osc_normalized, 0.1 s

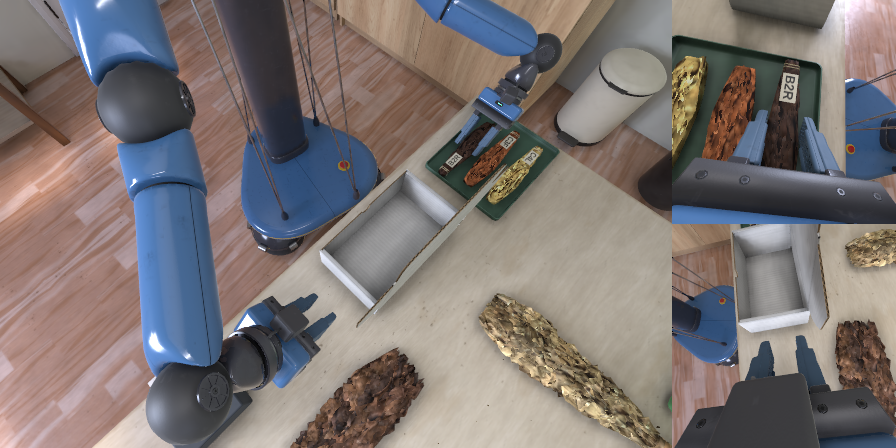R 615 -255 912, -13 64 -75, 98 20 0, 30. L 452 261 748, 14 -66 -74, -98 -20 0, 40. Base. Camera 700 -264 1440, -33 19 -92, 54 84 -2

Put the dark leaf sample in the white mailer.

[0.000, 0.000, 0.000, 0.000, 0.000, 0.000, 0.37, -0.003, -0.020, 0.083, 0.000, 0.000, 0.000, 0.20, 0.000, 0.000, 0.000]
